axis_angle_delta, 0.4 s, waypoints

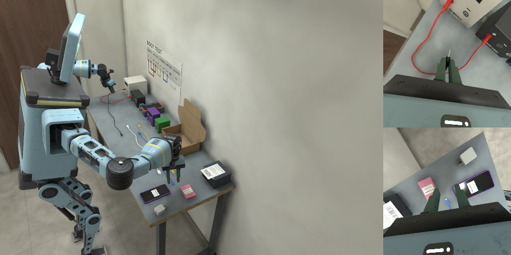R 421 -501 966, -7 -26 -96, -96 27 0, 36. L 460 563 944, 32 13 -94, 40 -92 1, 9. Base. Camera -29 -1261 1907, 47 67 -57, 85 -53 7

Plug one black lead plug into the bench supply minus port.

right position: 0.0 0.0 0.0; rotation: -0.91 -0.41 0.09 0.1
left position: 7.6 6.2 -1.6; rotation: 0.01 0.01 -1.00 23.6; gripper: 0.0
base: 0.0 0.0 0.0
